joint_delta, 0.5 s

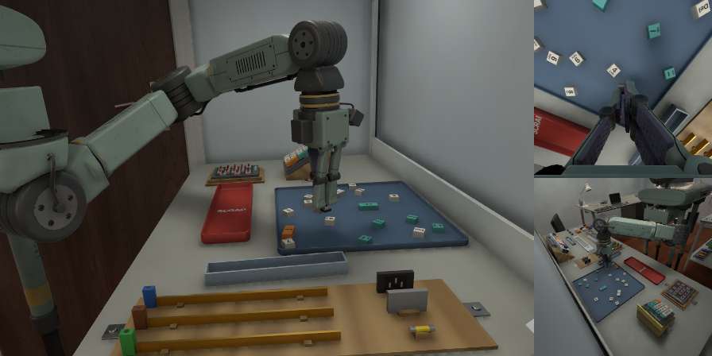R joints -58 111 74 103 66 99 -74, 687 20 68, 1 0 -100, 43 -90 1, 3. Torso joints 504. Base. Camera 561 -579 288, 5 96 -29, 100 -7 -6

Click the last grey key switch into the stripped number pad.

R349460453526516548700497 B500500500
